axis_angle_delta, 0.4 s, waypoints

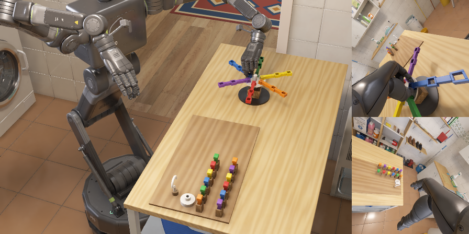R 432 -256 378, 0 0 -100, 100 0 0, 96, tips 15 -12 123, 21 106 124, 4 106 125, -13 107 122, -28 104 102. L 427 402 106, 15 -5 -99, -22 97 -8, 2, tips 6 -34 123, 17 -57 125, 7 -45 62, -10 -43 56, -22 -42 51. Base. Camera 1574 -1040 1352, -58 51 -63, 68 73 -3

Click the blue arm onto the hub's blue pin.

right position: 0.0 0.0 0.0
left position: 0.0 -0.1 -0.1; rotation: 0.05 0.04 1.00 7.2; gripper: 0.0; thumb: 0.4 -1.5 -0.5; index: 0.2 1.5 -0.6; middle: 0.0 0.0 0.0; ring: 0.0 0.1 -0.1; little: 0.0 0.0 0.0
base: 0.0 0.0 0.0
